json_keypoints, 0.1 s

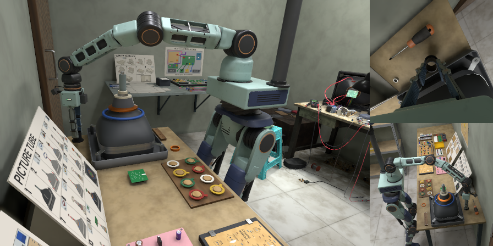R 648 -244 73, 0 0 -100, -37 -93 -1, 32. Base. Camera 674 794 480, -44 -83 -34, -89 45 6
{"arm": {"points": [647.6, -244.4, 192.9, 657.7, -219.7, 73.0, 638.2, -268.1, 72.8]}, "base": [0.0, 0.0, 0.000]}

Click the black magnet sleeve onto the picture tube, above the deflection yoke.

{"arm": {"points": [634.5, -227.5, 237.9, 641.8, -207.4, 118.0, 626.1, -246.4, 117.9]}}
